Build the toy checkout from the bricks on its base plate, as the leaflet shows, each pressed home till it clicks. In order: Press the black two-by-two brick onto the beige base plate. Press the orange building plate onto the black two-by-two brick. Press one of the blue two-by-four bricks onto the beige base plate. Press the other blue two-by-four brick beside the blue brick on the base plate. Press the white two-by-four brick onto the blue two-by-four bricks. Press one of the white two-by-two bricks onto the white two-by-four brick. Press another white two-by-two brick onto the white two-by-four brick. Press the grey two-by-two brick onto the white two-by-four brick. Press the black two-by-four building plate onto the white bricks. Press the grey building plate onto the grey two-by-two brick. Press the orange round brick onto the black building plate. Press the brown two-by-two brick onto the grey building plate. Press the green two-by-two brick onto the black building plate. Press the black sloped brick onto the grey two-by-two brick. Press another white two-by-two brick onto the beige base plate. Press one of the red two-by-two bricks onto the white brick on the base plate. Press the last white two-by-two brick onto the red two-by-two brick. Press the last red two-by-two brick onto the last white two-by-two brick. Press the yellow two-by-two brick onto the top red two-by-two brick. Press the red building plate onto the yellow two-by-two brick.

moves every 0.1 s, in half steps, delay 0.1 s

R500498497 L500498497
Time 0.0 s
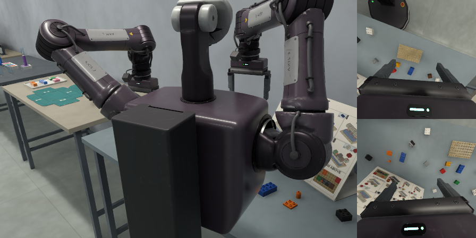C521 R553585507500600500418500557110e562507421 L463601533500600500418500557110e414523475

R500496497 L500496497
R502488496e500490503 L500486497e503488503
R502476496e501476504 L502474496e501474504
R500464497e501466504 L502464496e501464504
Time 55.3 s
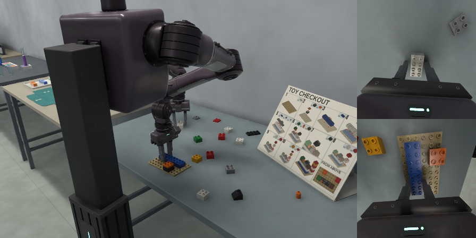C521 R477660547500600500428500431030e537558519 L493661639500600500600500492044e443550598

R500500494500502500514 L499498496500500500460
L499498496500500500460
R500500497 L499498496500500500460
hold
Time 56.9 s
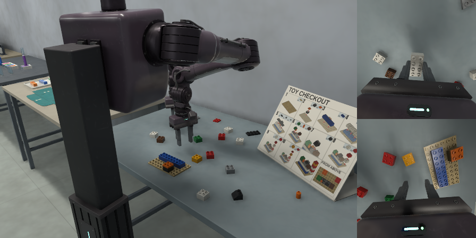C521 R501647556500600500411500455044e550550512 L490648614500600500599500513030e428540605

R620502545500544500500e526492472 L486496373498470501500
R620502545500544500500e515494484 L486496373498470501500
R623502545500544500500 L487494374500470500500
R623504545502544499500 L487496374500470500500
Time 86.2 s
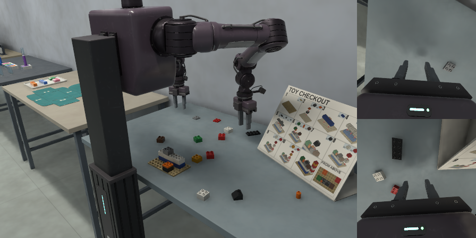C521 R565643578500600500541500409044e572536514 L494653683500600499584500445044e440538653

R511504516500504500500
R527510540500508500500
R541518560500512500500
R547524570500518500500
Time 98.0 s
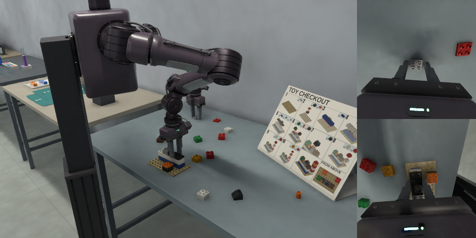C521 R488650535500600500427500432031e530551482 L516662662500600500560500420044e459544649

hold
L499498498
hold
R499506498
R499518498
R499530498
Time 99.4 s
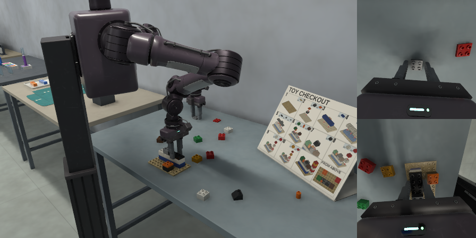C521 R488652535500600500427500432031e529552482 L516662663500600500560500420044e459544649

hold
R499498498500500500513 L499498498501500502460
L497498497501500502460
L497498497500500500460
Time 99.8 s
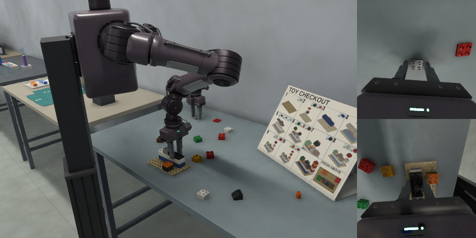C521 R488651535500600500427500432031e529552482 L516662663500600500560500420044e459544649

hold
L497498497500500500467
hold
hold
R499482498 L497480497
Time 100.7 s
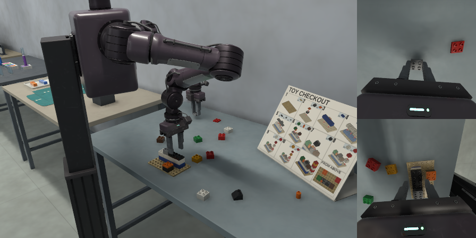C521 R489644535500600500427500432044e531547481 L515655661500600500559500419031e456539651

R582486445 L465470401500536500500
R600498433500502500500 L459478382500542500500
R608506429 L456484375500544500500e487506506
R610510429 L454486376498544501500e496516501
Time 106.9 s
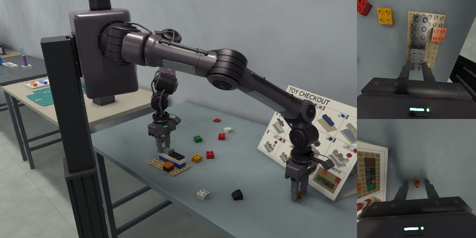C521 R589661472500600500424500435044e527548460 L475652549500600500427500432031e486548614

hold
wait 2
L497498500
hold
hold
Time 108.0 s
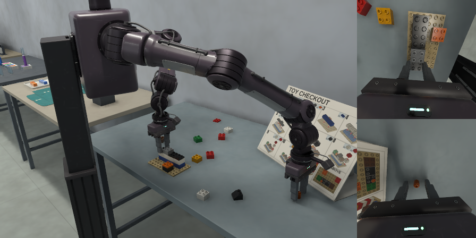C521 R589661472500600500424500435044e527548460 L475651549500600500427500432036e486549613

hold
hold
hold
R497498500500500500460
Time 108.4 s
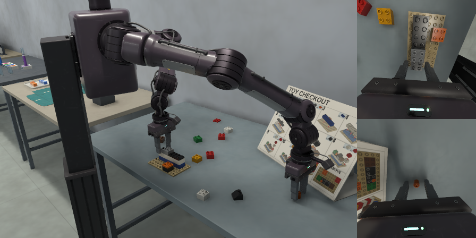C521 R589661472500600500424500435034e527548460 L475651549500600500427500432044e486548614

hold
R496498501
R496490501e504492507 L497492500
R496468501 L497472500
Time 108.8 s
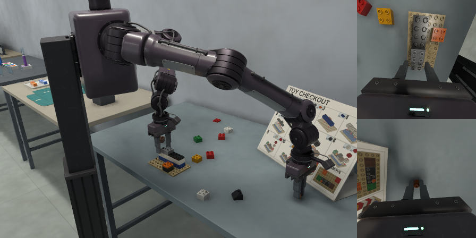C521 R589661472500600500424500435014e527548460 L475651549500600500427500432044e486548614

R491448505 L497456503
R473446515 L498454513500498500500
R449456530 L494464526500494500500
R423466548498498501500 L490482556500484500500
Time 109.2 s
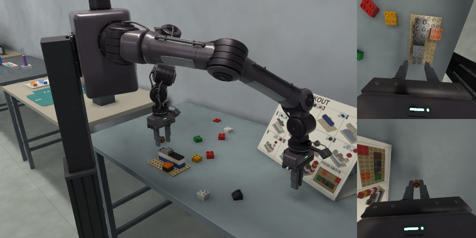C521 R585651474500600500424500436014e527540454 L475642550500600500427500431044e486544616

R401472563 L488498581500476500500
R390480571 L485510602500472500500
R388484575e489488481 L483520612500468500500
R388488572501498502500 L484524611500468500500
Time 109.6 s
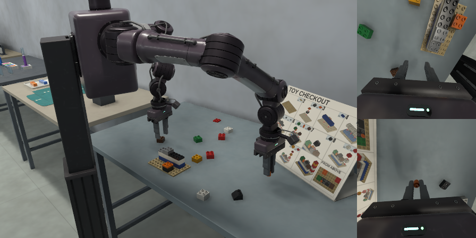C521 R561646490500600499424500435014e521534443 L472643572499600500444500417044e472540638

R388488569 L485526602502468499500
R387488571 L486528588502470499500e407510567
R390486571500498500500e515506524 L489526570500474500500e414518550
R388488569e521506537 L492526546500482500500e438520532
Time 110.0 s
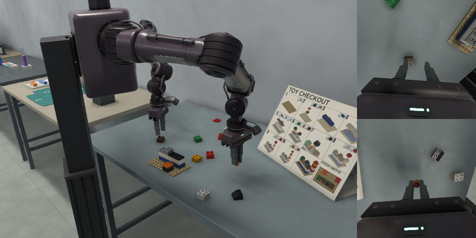C521 R540644504500600500425500434014e521535443 L470649590500600500462500407044e457540651

R390488571e524510550 L497522527500490500500e465518514
R390488571e528516563 L498512510e484516503
R391488570501498502500e529518577 Le499504498
R390488568
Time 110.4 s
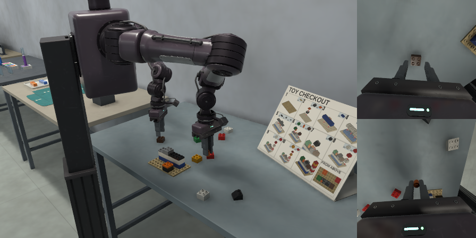C521 R513641522500600500426500433014e528538457 L469653596499600500469500405044e447544655

R393490565
R403496559
R419502551500500500500
R445512534
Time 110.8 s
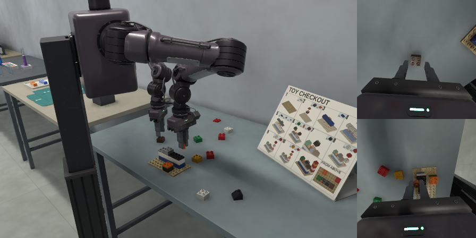C521 R494640534500600500426500433014e531543474 L469653595499600500468500405044e447544655

R470516518
R488508505
R496502498
hold
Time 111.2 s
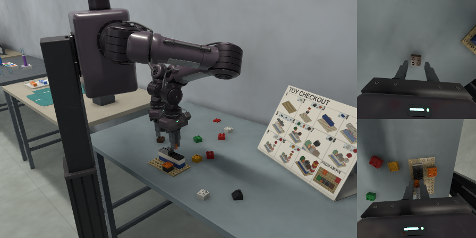C521 R488642538500600500426500433014e531548484 L469653596499600500468500405044e447544655

hold
hold
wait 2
R502500496
L499500496
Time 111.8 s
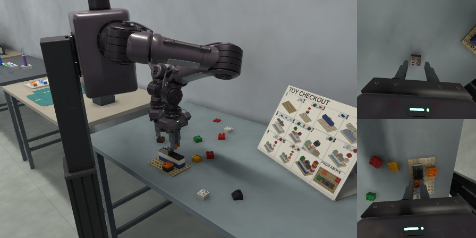C521 R488642537500600500426500433014e531548483 L469653595499600500468500405044e447544655

R500500497
hold
hold
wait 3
R497514500500498500500 L497516503502498499500
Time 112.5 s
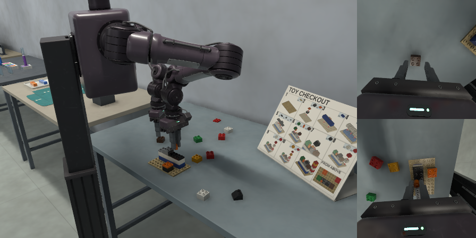C521 R488642537500600500426500433014e531548483 L469653595499600500468500405044e447544655

R496526501 L495532507
R497522500e498506507 L495534504
R499514498 L498528501
R499508498 L499518498
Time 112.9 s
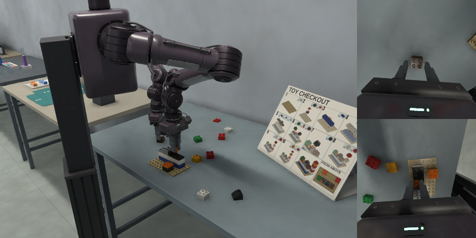C521 R488646538500600500427500432014e530549484 L469658596500600501469500405044e447546654

R497504497 L499506496
R497504497 L497502497
hold
R499504498
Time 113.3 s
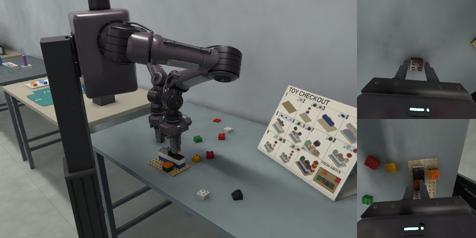C521 R488648538500600500427500432014e530550484 L469661596500600501469500405044e448548654

hold
hold
hold
hold
R499512498
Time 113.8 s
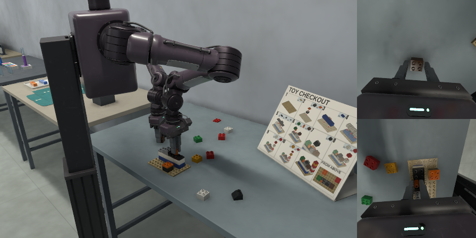C521 R488648538500600500427500432014e530550484 L469661596500600500469500405044e448548654

R497520497 L499498498
R497520497
hold
R497508497
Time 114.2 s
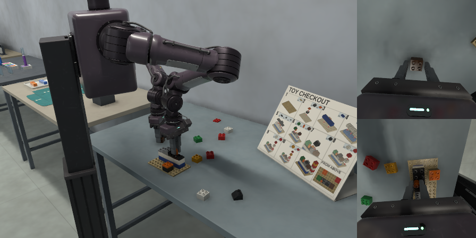C521 R488649538500600500427500432014e530551484 L469661596500600501469501405044e448548654

R497500497
hold
R499498498
hold
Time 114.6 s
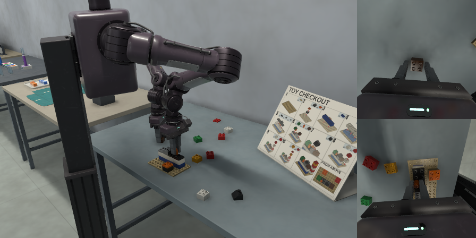C521 R488649538500600500427500432014e530551484 L469661596500600500469500405044e448548654

hold
R499498498500500500530 L499498498500500500460
L499500498500500500460
L499500498500500500460
hold
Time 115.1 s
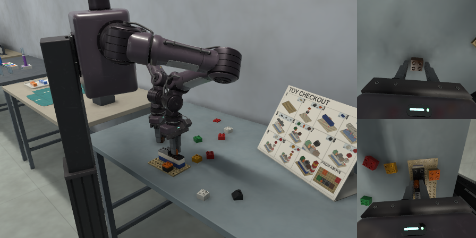C521 R488649538500600500427500432014e530551484 L469661596500600500469500405035e447548654

L499498498500500500469
hold
R499496498 L499494498
R499476498 L499474498
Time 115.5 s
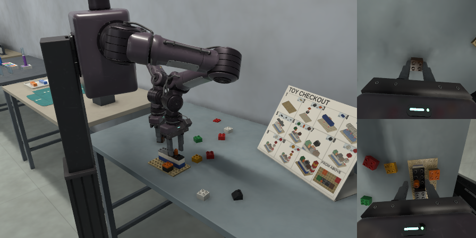C521 R488649538500600500427500432044e530550484 L469661596500600500469500405030e447548654

R500456497502502499500 L499452493
R515456493500512500500 L502444475500506500500
R536466487500524500500 L504446449500514500500
R568484478500542500500 L509450416500524500500
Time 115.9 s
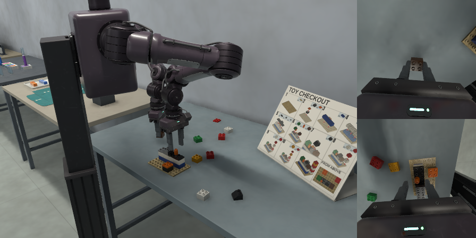C521 R491641537500600500422500437044e531545480 L469651593500600500466500406030e450544654

R597502472500560500500 L513456389501532502500
R615514468500572500500e493488430 L515462376501536502500e619508406
R619520467500574500500e490492443 L514468375500536500500e611500389
R617522468500574500500e489498454 L510474389500536500500e595482387
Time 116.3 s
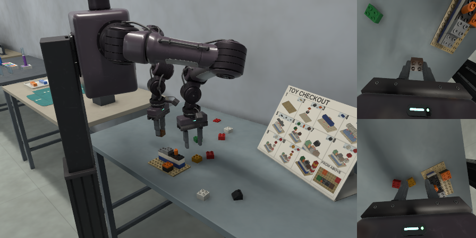C521 R509641532500600500404500472044e530543468 L472643572500600500447500415030e469546640

R617522468499574498500e490504467 L506484408500534500500e570482400
R617520471500574497500e493506480 L503498436499524498500
R617522471502574499500 L502510462499514498500
R618522472500574500500 L500508484497508500500
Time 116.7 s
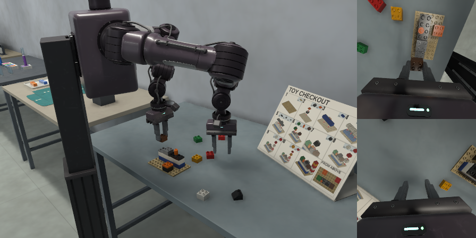C521 R540647524500600500407500536044e528544459 L474640551500600501428500431030e485544617

R616520472499574498500
R603518475499570498500 L497500503500500500500
R588516477499562498500
R565510484500546497500 L497500500
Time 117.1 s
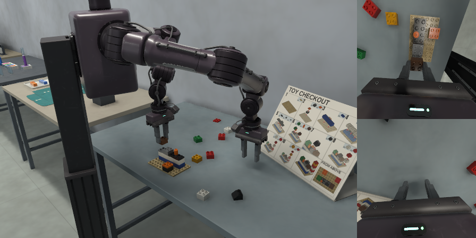C521 R562651519499600500434500576044e528547462 L474641550500600500426500432030e485545617

R542504488500528497500
R519502494
R503498500500502500500
hold
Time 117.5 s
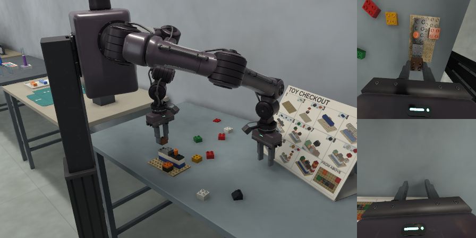C521 R573653516500600500454500589044e528550467 L474641549500600500426500432030e485545617

hold
R498498501
hold
L497498503
hold
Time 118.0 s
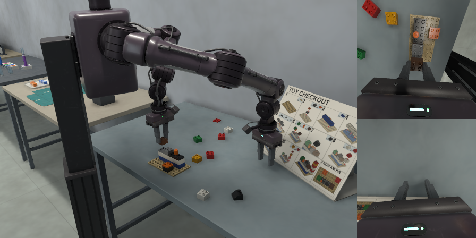C521 R573653516500600500454500589044e528550467 L474641550500600500426500432030e485545617

L498500504
hold
hold
L497498500
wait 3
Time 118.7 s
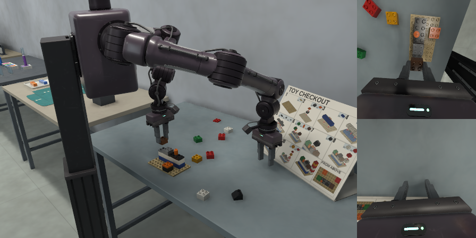C521 R573653516500600500454500589044e528550467 L474641550500600500426500432030e485545617

hold
L496518501
L494534500
L494530500
L497516500
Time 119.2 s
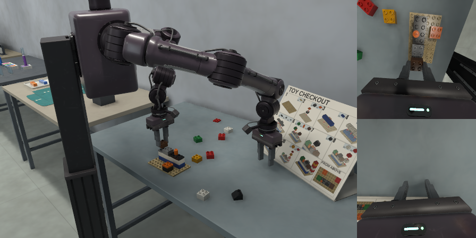C521 R573653516500600500454500589044e528550467 L474646550500600500426500432030e485548616

L499506498
L500502497
L499502498
L497502500
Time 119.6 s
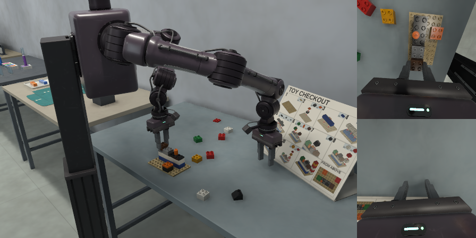C521 R573653516500600500454500589044e528550467 L474647549500600500426500432030e485548616

L497504500
hold
L497502500
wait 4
L497516500
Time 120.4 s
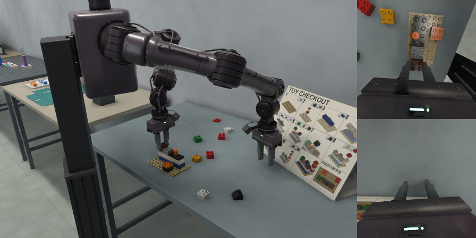C521 R573653516500600500454500589044e528550467 L474647549500600500426500432030e485549616

L497526500
L497522500
L497520500
L497512500
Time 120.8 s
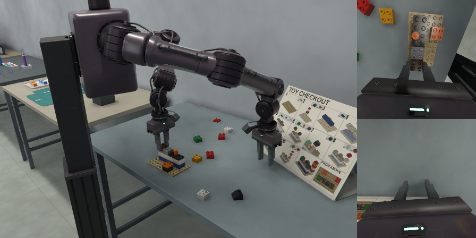C521 R572653516500600500454500589044e528550467 L474648549500600500426500432030e485549615

L497502503
L497500503
hold
L497500500
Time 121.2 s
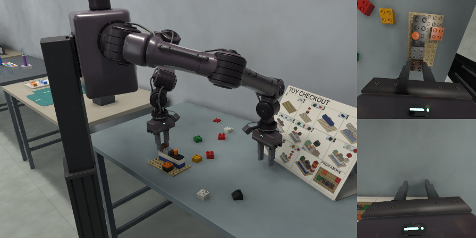C521 R573653516500600500454500589044e528550467 L474648549500600500426500432030e485549616

hold
L497500500500500500514
hold
hold
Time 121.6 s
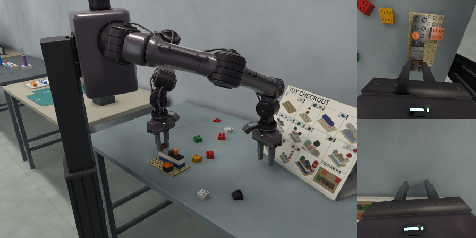C521 R573653516500600500454500589044e528550467 L474648549500600500426500432030e485549616

hold
hold
hold
R496496501500498500500 L497496503
R496484501500490500500 L497476503
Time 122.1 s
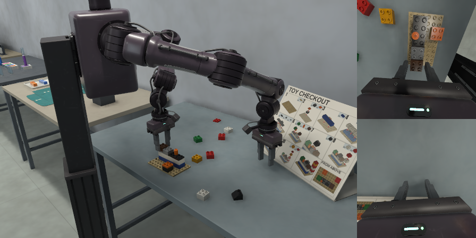C521 R573653516500600500454500589044e528550467 L474648549500600500426500432044e485549616

R497470500499478498500e506478500 L500456503
R498462501499460498500e507470502 L506456513500502500500
R498462501500448500500e506472500 L516466531500504500500
R496468501500456500500 L531478558500510500500
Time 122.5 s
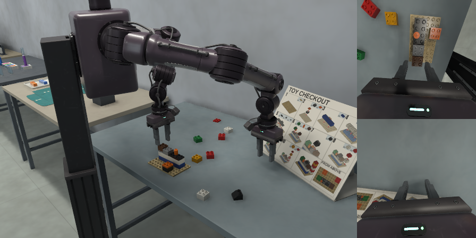C521 R573647516500600500435500576044e529544465 L476640551500600500426500433044e484543620

R496476501500472500500 L546492582500514500500
L555502595500514500500
R498496501500496500500 L559510602500516500500
R497498500 L562512603499516498500e451468560
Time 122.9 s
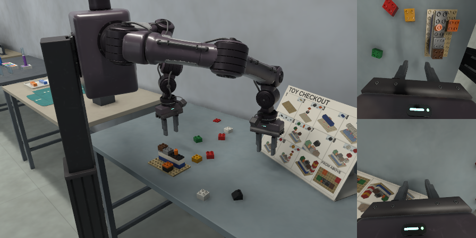C521 R573643516500600500423500563044e530542464 L487639569500600500419500441044e475536636

L559512600499516498500e457476545
L553510589500516500500e468482533
L542508574500514500500
L533504554502510499500
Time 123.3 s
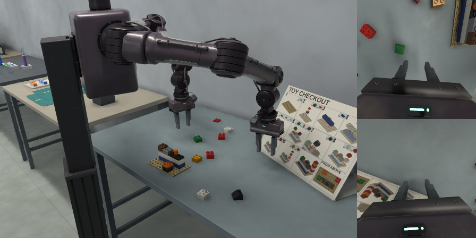C521 R573643516500600500422500563044e530542464 L498642588500600500413500450044e468532643

L521504537502506499500
L510502518
hold
L497498500
